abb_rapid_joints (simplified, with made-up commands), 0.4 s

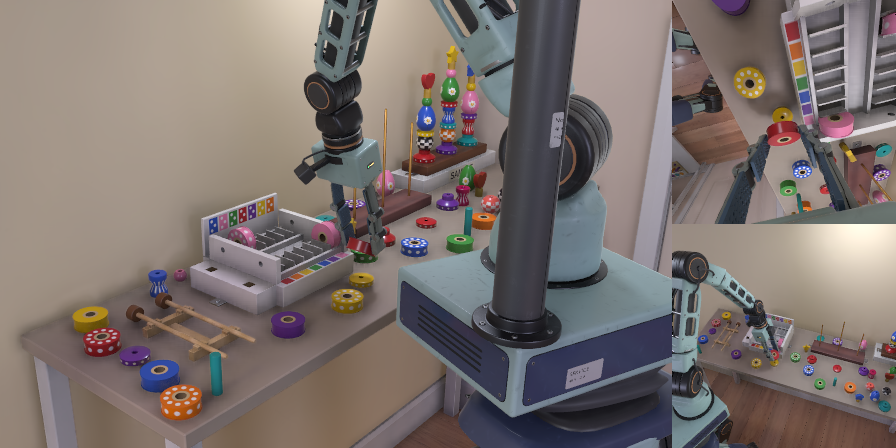R joints -32 32 -24 122 -8 26 87, 455 6 90, 10 -26 -96, 93 38 -1, 52. Torso joints 379. Base. Camera -613 630 591, 82 -44 -36, -47 -88 1
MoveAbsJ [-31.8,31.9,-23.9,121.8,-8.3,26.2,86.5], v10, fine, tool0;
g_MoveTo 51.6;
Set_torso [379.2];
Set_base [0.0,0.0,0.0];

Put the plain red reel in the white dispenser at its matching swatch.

MoveAbsJ [-11.3,29.9,-7.2,114.6,6.7,36.3,67.2], v300, fine, tool0;
g_MoveTo 45.9;
Set_base [-0.2,-0.3,0.0];
